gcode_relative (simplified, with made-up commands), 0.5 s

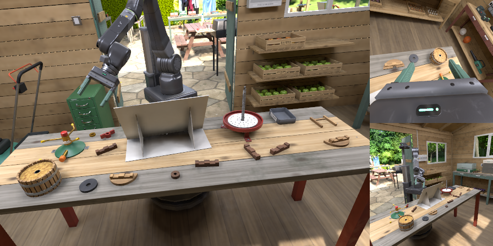R 370 -511 330, 28 -74 -61, -62 -62 48, 90. Base. Camera 1285 -595 663, -76 42 -50, 51 86 -7

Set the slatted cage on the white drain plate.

G91 G1 X-13.2 Y-130.8 Z-51.5 A9.9 B-8.9 C-25.2 S89.5
